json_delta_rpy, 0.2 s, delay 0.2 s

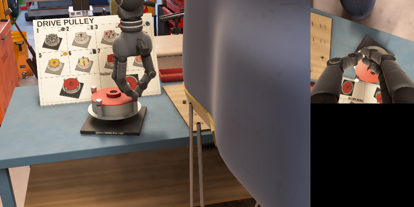R 538 176 120, 0 -1 -100, -13 99 -1, 0, tips 0 -10 175, 15 6 177, -15 10 178. Camera -428 410 534, 87 -26 -42, -30 -95 -2

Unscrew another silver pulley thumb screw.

{"arm": {"position": {"x": 1.3, "y": -1.4, "z": -0.7}, "rotation": {"roll": 0.1, "pitch": 0.3, "yaw": 20.7}, "thumb": {"thumb_x": 0.0, "thumb_y": 1.9, "thumb_z": -0.6}, "middle": {"middle_x": 0.0, "middle_y": -1.4, "middle_z": -1.1}}}
